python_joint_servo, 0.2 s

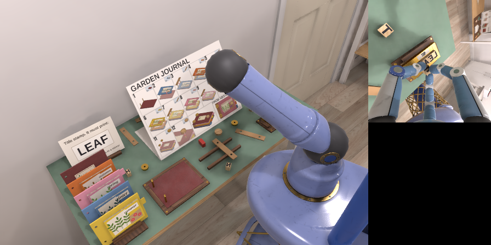R joints -31 47 -68 134 16 27 122, 277 -265 77, -31 -49 -81, -90 -14 42, 13, tips 0 -17 146, 6 4 142, -16 9 146. Torso joints 490. Base. Camera 44 602 908, 43 -55 -72, -83 -55 -8
arm.servo_j([-0.543, 0.827, -1.180, 2.333, 0.284, 0.479, 2.132])
arm.gripper.move(0.013)
arm.move_thumb(0.000, -0.017, 0.146)
arm.move_index(0.006, 0.004, 0.142)
arm.move_middle(-0.016, 0.009, 0.146)
torso.move(0.490)
base.move(0.000, 0.000, 0.000)

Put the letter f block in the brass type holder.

arm.servo_j([-0.560, 0.844, -1.173, 2.344, 0.290, 0.452, 2.142])
arm.gripper.move(0.000)
arm.move_thumb(0.001, -0.010, 0.142)
arm.move_middle(-0.010, -0.001, 0.142)
